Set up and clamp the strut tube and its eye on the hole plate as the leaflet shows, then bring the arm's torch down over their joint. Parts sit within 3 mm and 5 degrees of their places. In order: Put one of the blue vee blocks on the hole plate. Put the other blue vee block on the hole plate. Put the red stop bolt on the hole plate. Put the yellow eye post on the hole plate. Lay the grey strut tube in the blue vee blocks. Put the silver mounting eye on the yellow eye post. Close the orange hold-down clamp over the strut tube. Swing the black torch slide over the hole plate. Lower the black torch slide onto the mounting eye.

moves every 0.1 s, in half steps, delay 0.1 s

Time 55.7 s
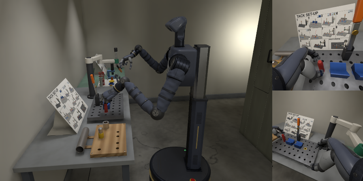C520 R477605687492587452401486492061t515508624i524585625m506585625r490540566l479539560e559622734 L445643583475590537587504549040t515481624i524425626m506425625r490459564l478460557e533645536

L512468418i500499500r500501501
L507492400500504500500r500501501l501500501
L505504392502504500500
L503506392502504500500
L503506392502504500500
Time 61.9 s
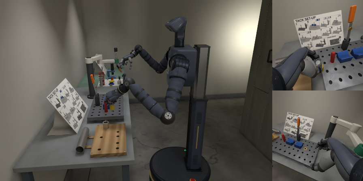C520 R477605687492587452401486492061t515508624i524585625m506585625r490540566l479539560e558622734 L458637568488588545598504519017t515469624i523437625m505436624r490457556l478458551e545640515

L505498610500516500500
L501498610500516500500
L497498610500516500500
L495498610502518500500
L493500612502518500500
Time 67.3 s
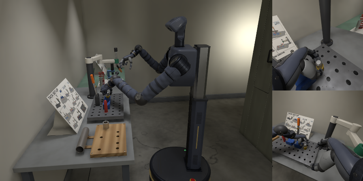C520 R477605687492587452401486492061t515508624i524585625m506585625r490540566l479539560e559622734 L438651647506590544597505476032t514477624i524430625m507429625r490459561l478460555e509629559

L508440462500498500500t500509500i500492500m500492500r500500502
L524438447498496496500t500512500i500488500m500488500r500500502
L543444434496496494500r500500502e497490436
L558456425496494492500r500500502e503492424
L558466415496492492500
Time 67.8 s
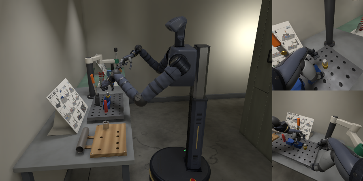C520 R477605687492587452401486492061t515508624i524585625m506585625r490540566l479539560e559622734 L443638636507590543598503479057t515489624i524417625m507416625r490460565l479461559e508627550

L548476404494492492500
L535484395494494494500
L521490391494494498500
L511494388494494500500
L505498388494494500500
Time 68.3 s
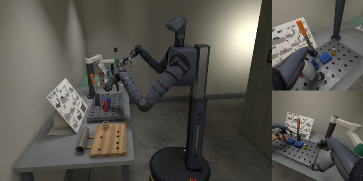C520 R477605687492587452401486492061t515508624i524585625m506585625r490540566l479539560e559622734 L454632611508591540599498486062t515491624i524415625m507415625r490460566l479461559e514627529

L499500388494494500500
L495500390494494500500
L489502389496494500500
L479504391496494502500
L469506394494492504500
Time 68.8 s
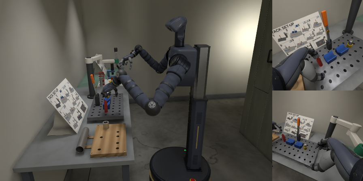C520 R477605687492587452401486492061t515508624i524585625m506585625r490540566l479539560e559622734 L454632581505593536600498492062t515491624i524415625m507415625r490460566l479461559e525623509

L461508398494492508500
L452510402494494510500
L442512407494494510500
L438516411494492510500
L438520413493494512500
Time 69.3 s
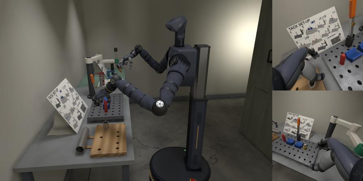C520 R477605687492587452401486492061t515508624i524585625m506585625r490540566l479539560e559622734 L442634554497595531600504498062t515491624i524415625m507415625r490460566l479461559e533618499

L442524409493494512500
L450530406493492512500
L462536404493492516500e521494483
L474540403495494522500
L487544401495494526500
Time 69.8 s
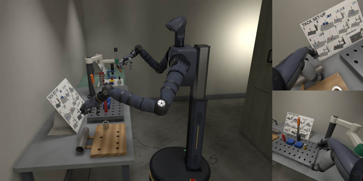C520 R477605687492587452401486492061t515508624i524585625m506585625r490540566l479539560e559622734 L428641529485596525599515503062t515491624i524415625m507415625r490460566l479461559e535616496

L496548404495494526500
L502546414495494524500
L505538434497496518500
L504524456497498512500
L501512478498498506500
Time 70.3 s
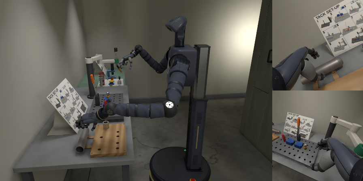C520 R477605686492587452401486492061t515508624i524585625m506585625r490540566l479539560e559622734 L426653506465591521593535507062t515491624i524415625m507415625r490460566l479461559e545617492

L500504494
hold
hold
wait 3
L500500502
hold
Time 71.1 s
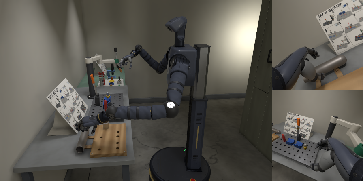C520 R477605686492587452401486492061t515508624i524585625m506585625r490540566l479539560e559622734 L426654503462590520592537507062t515491624i524415625m507415625r490460566l479461559e546617491

hold
hold
L494514504t500496500i500502500m500501500
L488530507t501487500i500506500m499505500r500500498l500500499
L484540509t500495500i500502500m499502500r500501500l500499500
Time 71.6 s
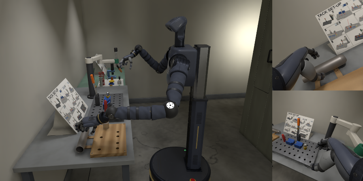C520 R477605687492587452401486492061t515508624i524585625m506585625r490540566l479539560e559622734 L425656504462590520593537507059t515490624i524416625m507415625r490460566l479461559e546618492

L484538509t500488499i500506500m500506500r500500498l500500498
L484538509t499506500i500499500m500500501r500500501l500500501
L486536509
L488530507m500498500
L490522504
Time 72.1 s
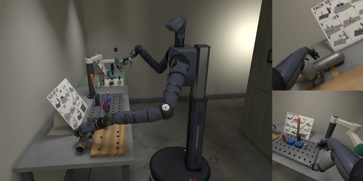C520 R477605687492587452401486492061t515508624i524585625m506585625r490540566l479539560e559622734 L421666506462590520593537507054t515487624i524419625m506418626r490460566l479461560e541623498

L492514504
L496512502
L498508502
Lr500500501
L500508502502502500500
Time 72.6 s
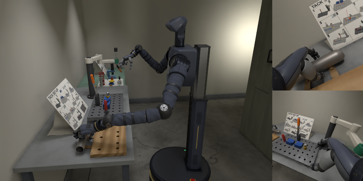C520 R477605687492587452401486492061t515508624i524585625m506585625r490540566l479539560e559622734 L419669507462590519592538507056t514489624i524418625m506418625r490460565l479461560e539624500

Lt501494500i500504500m500504500
Lt501487500i500512500m500512500
Li500512500
Lt500497500i500512500m500512500
Lt500496500i500499500m500499500
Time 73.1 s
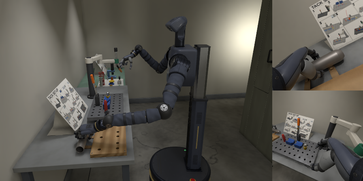C520 R477605687492587452401486492061t515508624i524585625m506585625r490540566l479539560e559622734 L419669507461590520592538506040t515483625i524428626m506428625r490460565l479461560e539624500

Lt501479495i499506498m500505497r500500499l500500498
Lt503462488i498514495m499512494r500500497l501500497
Lt505456483i498519494m499517493r500500497
L500506500r500500497l501499497
Lt505455482i498522494m500519493r500500497
Lt505456482r500499497l500500498
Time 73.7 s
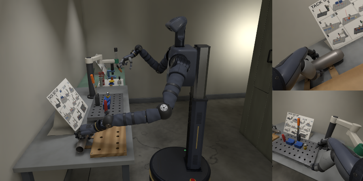C520 R477605687492587452401486492061t515508624i524585625m506585625r490540566l479539560e559622734 L419669507462590520592538506036t515480624i524429625m506430624r490459561l479460556e539624500

Ll500500498
Li497522493r500499497l500500498
L500498502
L500474500r500499497l500499498
L500444500500500500500t504459484i498521493m499519493l500499498
L504404504
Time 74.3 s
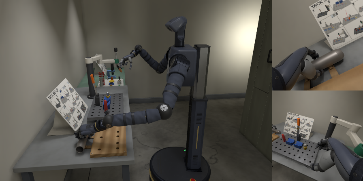C520 R477605686492587452401486492061t515508624i524585625m506585625r490540566l479539560e559622734 L420669507463590520593537506036t515480624i523429625m507429625r490458557l479460553e539624499

L517382515t506456482i498522493m499520492l500499499
L542400540
L563432563
L575464577
L576474582
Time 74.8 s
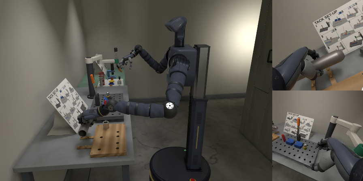C520 R477605686492587452401486492061t515508624i524585625m506585625r490540566l479539560e559622734 L427647514462590519592538506036t514480624i525429625m508429624r490457556l478458551e547619492

L580484586
L580484586
L576486590
L568486593
L560488599
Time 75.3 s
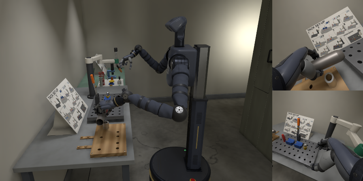C520 R477605686492587452401486492061t515508624i524585625m506585625r490540566l479539560e558622734 L447643536461590519592538507036t514480624i525429625m508429624r490457556l478458551e559626494

L551490604t507455481
L541492610
L529492613
L517492615
L509494615
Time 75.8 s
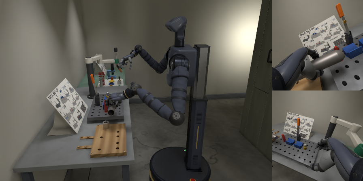C520 R477605686492587452401486492061t515508624i524585625m506585625r490540566l479539560e558622734 L459642564461590520592538507036t515480624i525429625m508429624r490457556l478458551e558639508

L501494616
L497496616t508455481
L497494616502500500500
L497494614
L495494614e454502582
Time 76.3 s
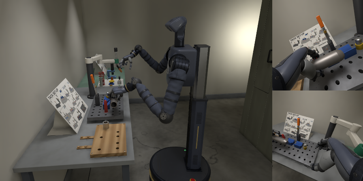C520 R477605687492587452401486492061t515508624i524585625m506585625r490540566l479539560e559622734 L458642595462590520592538507036t516480624i525429625m508430624r490457556l478458551e546649535

L487496610e432482553
L456500582m498519493e409460520
L426502547e410452504
L419502514e424452489
L436500497e449462484
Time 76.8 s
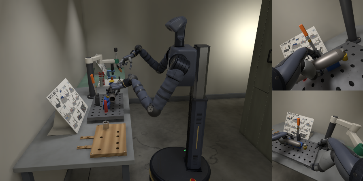C520 R477605687492587452401486492061t515508624i524585625m506585625r490540566l479539560e559622734 L449642619461590519592538507036t517480624i524429625m507430625r490457556l478458551e527644547

L464496492e474478489
L488494495e492492496
Le498500498
L500494496
hold
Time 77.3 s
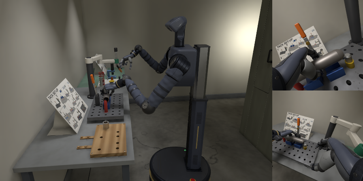C520 R477605687492587452401486492061t515508624i524585625m506585625r490540566l479539560e559622734 L440643619462590520592538507036t517480624i524429625m507430625r490457556l478458551e520639545

hold
hold
L504494500t504455481m499518493
L504494500
L506492500
hold
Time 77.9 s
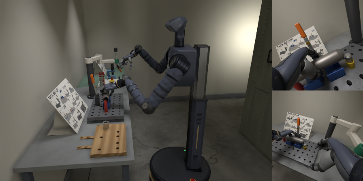C520 R477605687492587452401486492061t515508624i524585625m506585625r490540566l479539560e558622734 L440643618462590520592538507036t516480624i524429625m507430625r490457556l478458551e520639545

hold
hold
L502508498504502500500
L500520498508504500500
L500524498506504500500
